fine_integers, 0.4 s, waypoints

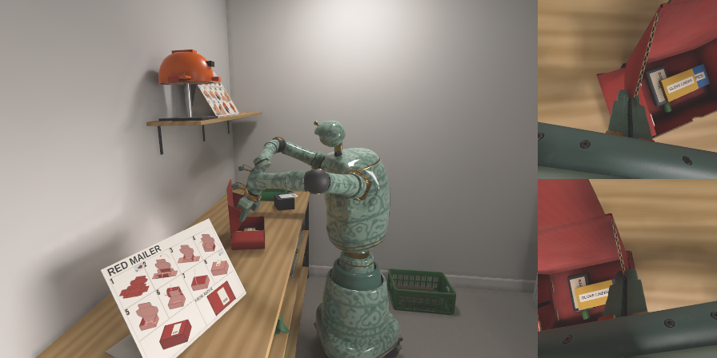R 586 -79 186, 47 -5 -88, -6 -100 3, 3. L 597 176 167, 35 -30 -88, -55 -83 7, 2. Base. Camera 579 1560 668, -7 -97 -23, -100 8 -3
58556,-7858,18628,30047,-727,7469,271,59721,17622,16710,27550,-8066,6479,233,0,0,0

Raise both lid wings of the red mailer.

59633,-7990,18564,30155,-544,5863,0,63612,19721,16940,23197,-14416,4035,19,-6,5,3
